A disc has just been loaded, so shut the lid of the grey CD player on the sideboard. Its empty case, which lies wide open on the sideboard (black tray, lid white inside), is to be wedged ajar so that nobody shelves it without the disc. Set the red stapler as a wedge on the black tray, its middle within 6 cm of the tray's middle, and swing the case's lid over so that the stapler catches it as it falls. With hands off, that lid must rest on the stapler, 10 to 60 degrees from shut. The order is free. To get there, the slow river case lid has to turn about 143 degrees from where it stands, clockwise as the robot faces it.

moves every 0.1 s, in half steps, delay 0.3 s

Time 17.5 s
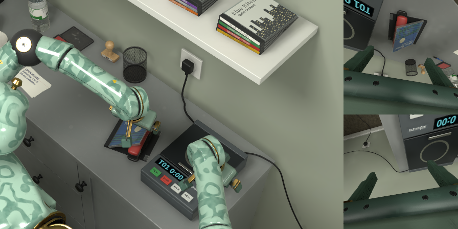C551 R549824456528591532424500565109e532777366 L492819496505590543408488536110e424754501

hold
hold
hold
hold
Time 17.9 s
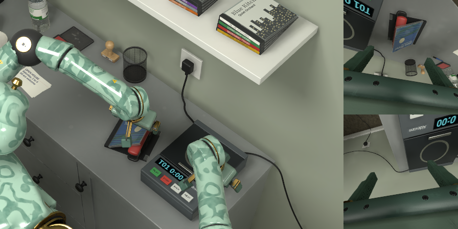C551 R549824456528591532424500565109e532777366 L491819495504590543408487536110e424754501

hold
hold
hold
hold
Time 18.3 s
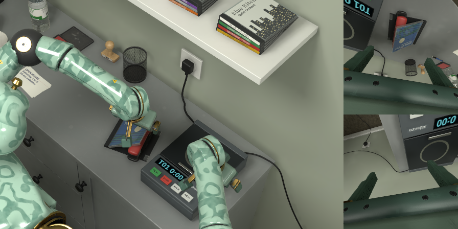C551 R549824456528591532424500565109e532777366 L492819496504590543408487536110e424754501

done
